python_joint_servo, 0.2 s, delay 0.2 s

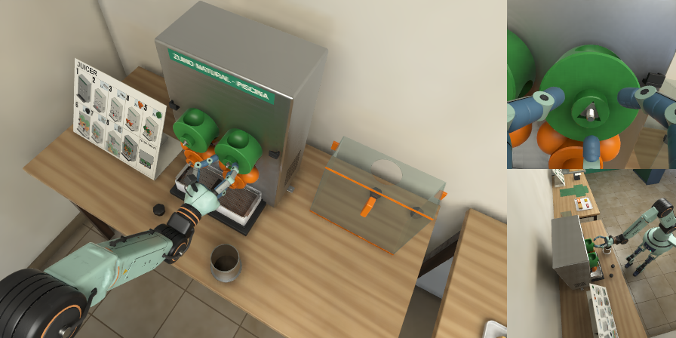R joints 18 28 108 9 -56 107, 652 -259 312, 90 -43 1, -40 -86 -32, 58, tips 0 -37 147, 31 18 146, -33 19 147. Torso joints 198. Base. Camera 162 -371 1095, 53 4 -84, 10 -99 2
arm.servo_j([0.323, 0.486, 1.883, 0.151, -0.978, 1.867])
arm.gripper.move(0.058)
arm.move_thumb(0.000, -0.037, 0.147)
arm.move_index(0.031, 0.018, 0.146)
arm.move_middle(-0.033, 0.019, 0.147)
torso.move(0.198)
base.move(0.000, 0.000, 0.000)

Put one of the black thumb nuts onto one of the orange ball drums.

arm.servo_j([0.328, 0.337, 1.958, 0.136, -0.817, 1.641])
arm.move_middle(-0.032, 0.019, 0.147)
